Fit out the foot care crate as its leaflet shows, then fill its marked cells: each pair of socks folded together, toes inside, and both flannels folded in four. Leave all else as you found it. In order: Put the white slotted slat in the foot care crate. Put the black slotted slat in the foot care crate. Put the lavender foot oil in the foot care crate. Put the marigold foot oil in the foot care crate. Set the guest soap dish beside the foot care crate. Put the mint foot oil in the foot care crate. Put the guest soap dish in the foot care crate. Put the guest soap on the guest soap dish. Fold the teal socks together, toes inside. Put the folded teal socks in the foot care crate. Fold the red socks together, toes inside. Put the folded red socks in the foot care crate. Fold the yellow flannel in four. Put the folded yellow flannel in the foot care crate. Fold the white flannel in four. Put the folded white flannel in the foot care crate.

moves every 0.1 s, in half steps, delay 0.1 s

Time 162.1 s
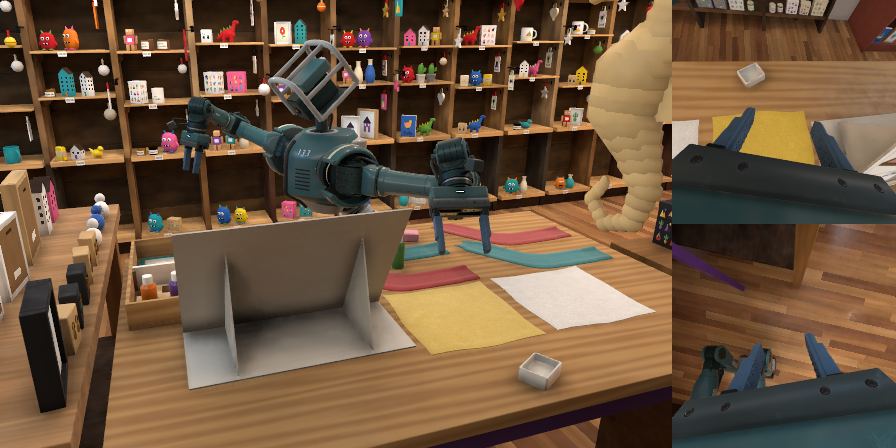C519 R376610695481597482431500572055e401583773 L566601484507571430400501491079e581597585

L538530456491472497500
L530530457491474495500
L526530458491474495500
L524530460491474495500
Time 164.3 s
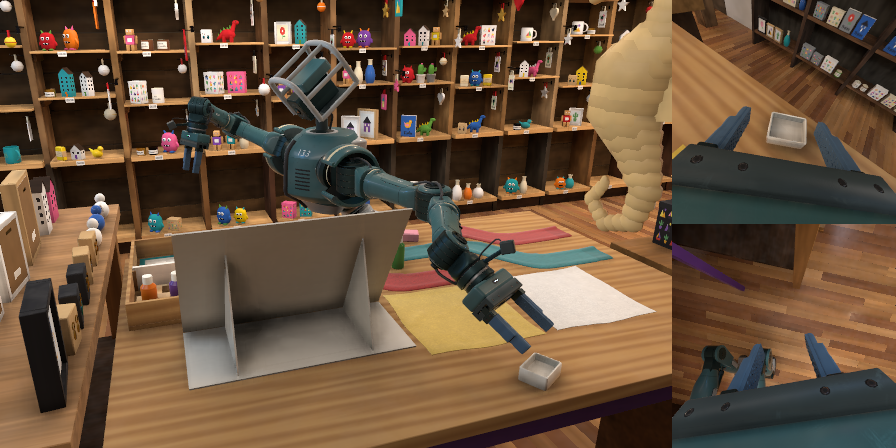C519 R376610695481597482431500572055e401584773 L589626452564552443433500426087e558597557

L501510496
L501510494
L501510494
L501510494
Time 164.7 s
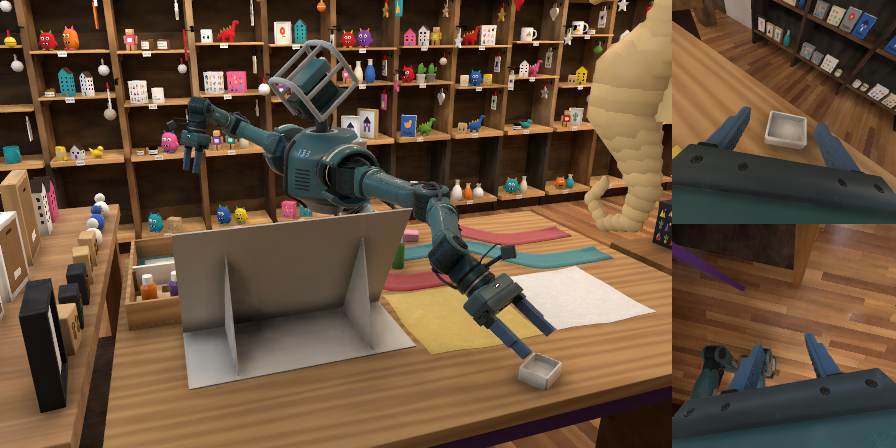C519 R376610694481597482431500572055e401584773 L589628451564552443433501426087e556597556

L499510494498500500500
L499512494
L501512496
L501510496
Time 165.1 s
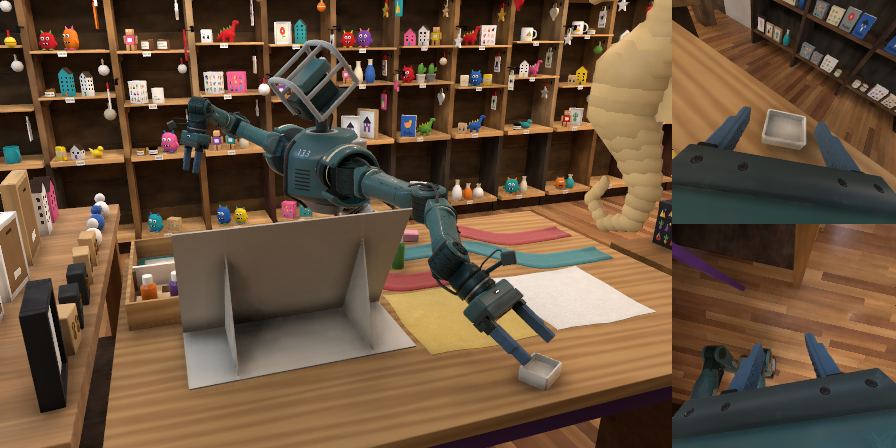C519 R376610694481597482431500572055e401584773 L589630449564551443433500426087e555597555

L501510496
L501512494
L503512493
L503510495
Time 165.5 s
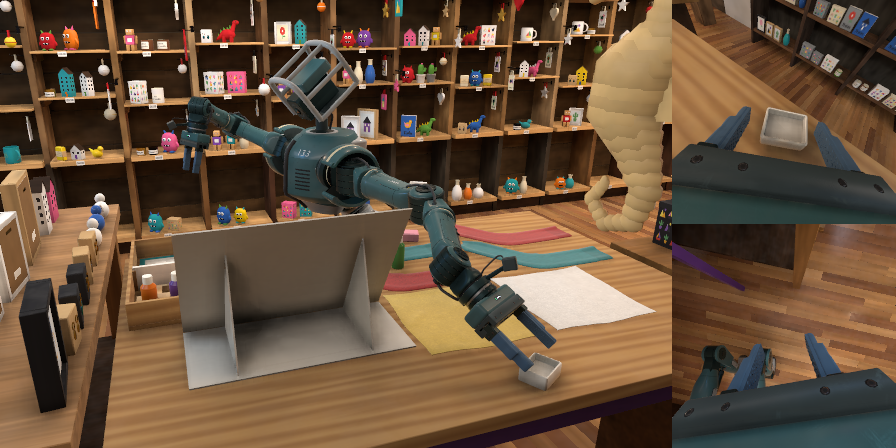C519 R376610694481597482431500572055e401584773 L589632448564551442433500426087e553597554

L503510495
L501510496
L503510495
L505510495
